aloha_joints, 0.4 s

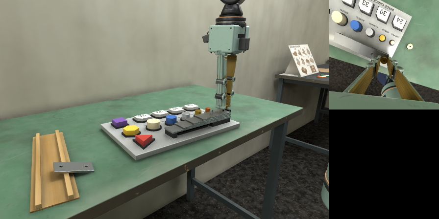R joints 59 23 140 0 17 18, 275 -409 941, 0 0 -100, -98 -22 0, 27. Torso joints 107. Base. Camera 891 67 1153, -58 -76 -31, -79 61 0
[1.031, 0.401, 2.443, 0.001, 0.294, 0.316, 0.15, 0.107, 0.000, 0.000, 0.000]

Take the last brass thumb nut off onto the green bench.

[1.033, 0.399, 2.442, 0.008, 0.298, -0.326, 0.08, 0.107, 0.000, 0.000, 0.000]
